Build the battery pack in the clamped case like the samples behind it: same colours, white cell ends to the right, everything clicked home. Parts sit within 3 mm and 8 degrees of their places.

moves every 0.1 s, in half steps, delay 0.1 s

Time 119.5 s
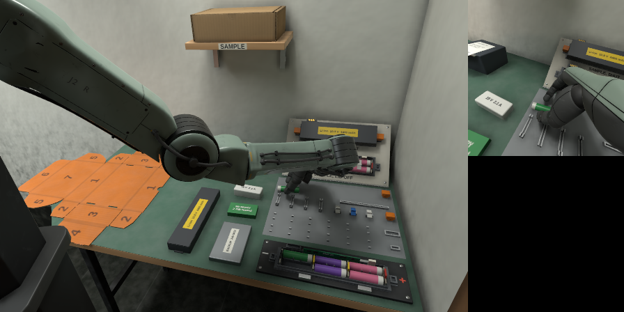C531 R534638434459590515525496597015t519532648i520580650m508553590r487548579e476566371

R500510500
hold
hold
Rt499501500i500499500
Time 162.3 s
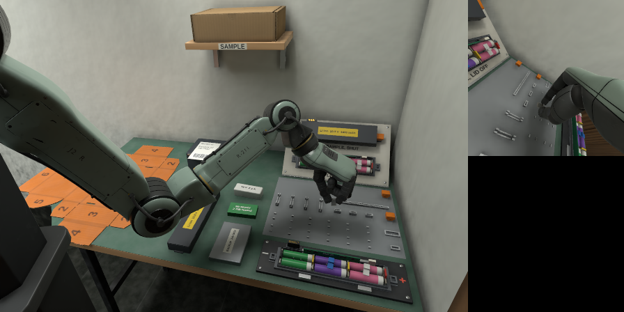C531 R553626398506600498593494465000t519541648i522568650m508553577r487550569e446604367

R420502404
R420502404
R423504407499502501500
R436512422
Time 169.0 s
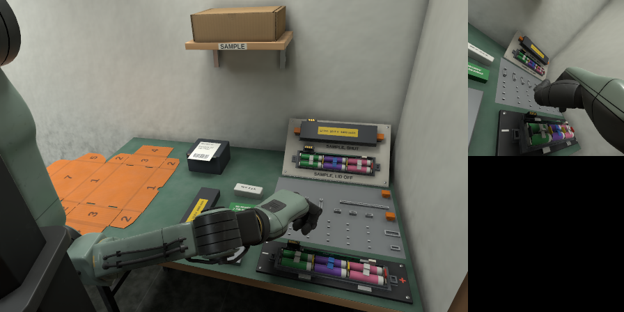C531 R527626376540588524562454564000t540567602i523563651m507553598r486549592e406611351

Rt490495495m500500495r500500493
R500502500t496499497
R500514500t498500498i500499500
R499528499
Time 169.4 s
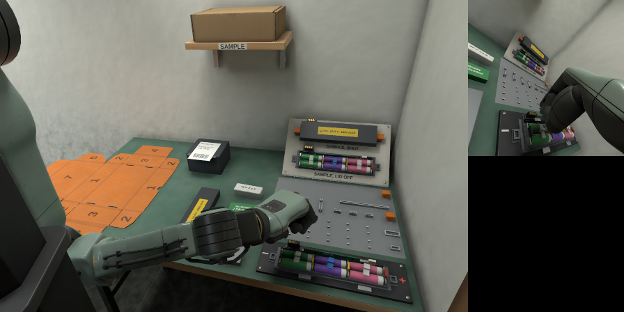C531 R527627376541588524562454564000t529552599i524558649m508553590r486548581e406611352

R499532499t499501498
R499532499
R499530499
R499526499
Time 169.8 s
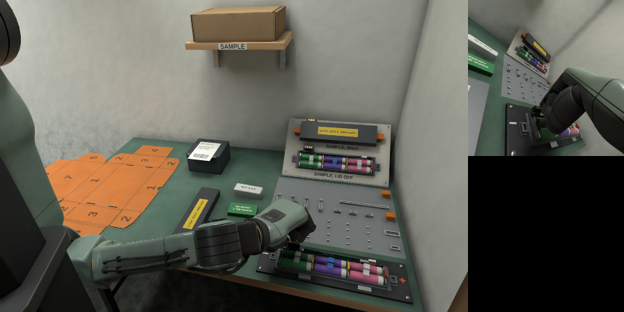C531 R527634376540588524562454564000t527553597i523558649m508553590r486548580e404611352

R499528499t500500499
R500534500
R501536501i500497499
hold
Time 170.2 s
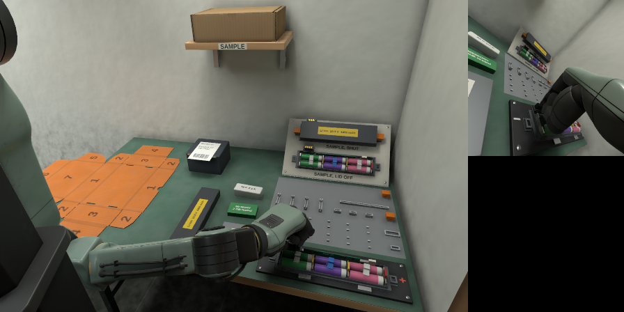C531 R526635376542587525561452563000t527553596i523561650m508553590r486548580e403610352

hold
R504518501i501494498
R504502501
R506488503i501493498
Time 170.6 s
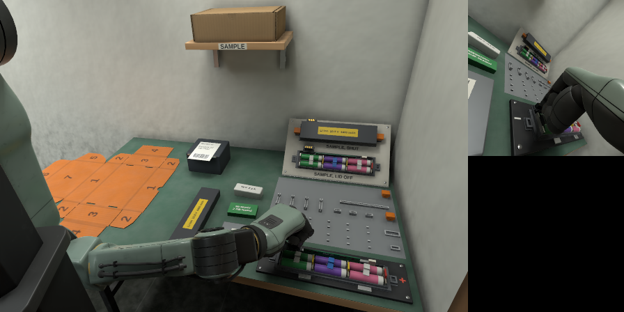C531 R526634376541588525562453563000t527553596i523561650m508553590r486548580e404611352

R501476496i501494498
R498472470i500497499
R500480448i500501500
R503492450500498500500i500502501
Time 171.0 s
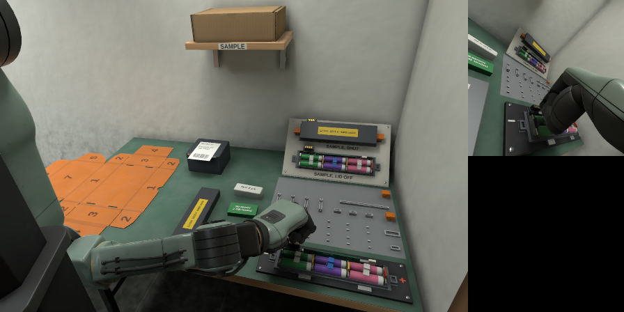C531 R526630371541588524562454564000t527552597i523555648m508553590r486548580e406611352

R502500466
R500500483
R500500494
hold
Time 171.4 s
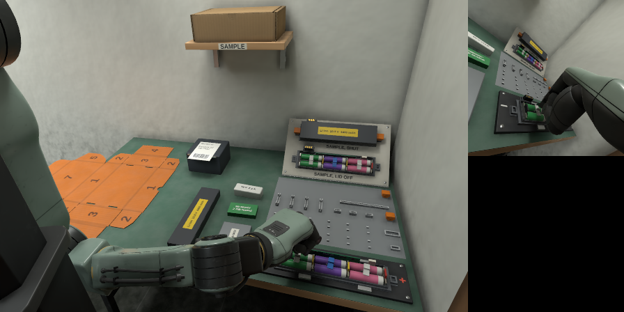C531 R527629365540588525561454564000t527552597i524557649m508553590r486548580e408611352

R500500500
R500502500
R500508500
R500512500
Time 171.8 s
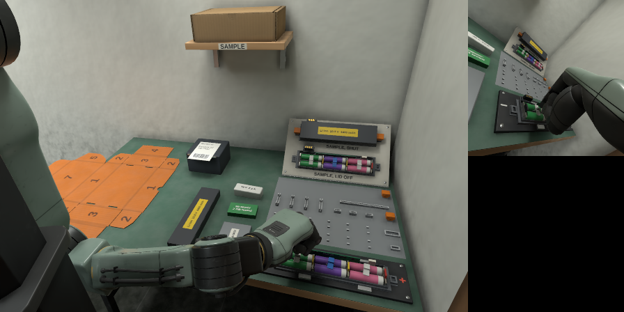C531 R527630365540588524561454564000t527552597i524557649m508553590r486548580e408611352

R499518499
R499524499
R499528499
R497536500
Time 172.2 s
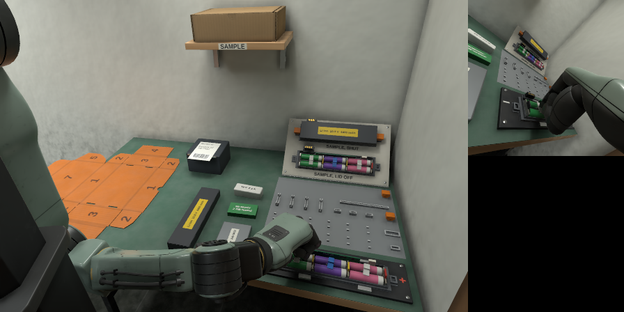C531 R527632365541588525561453564000t527552597i523558649m508553590r486548580e407611352

R500536503i500499500
hold
R503534503
Ri500496499
